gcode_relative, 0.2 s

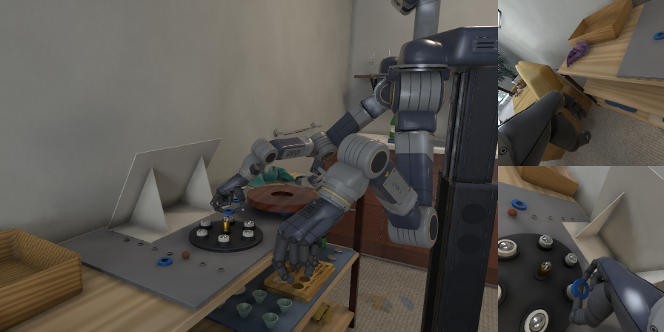R 585 35 58, 0 0 -100, 98 18 0, 20, tips 17 22 107, 17 70 107, 6 44 66, -10 41 59, -21 41 53. L 314 525 138, 0 -1 -100, -82 -57 1, 25, tips 14 -26 125, 23 -67 126, 7 -67 126, -9 -40 66, -21 -39 59. Base. Camera 269 1132 455, 22 -96 -20, -97 -22 1

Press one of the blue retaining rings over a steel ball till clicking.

T1 G91 G1 X0.5 Y0.7 Z-3.0 A0.0 B0.0 C0.0 S5.0
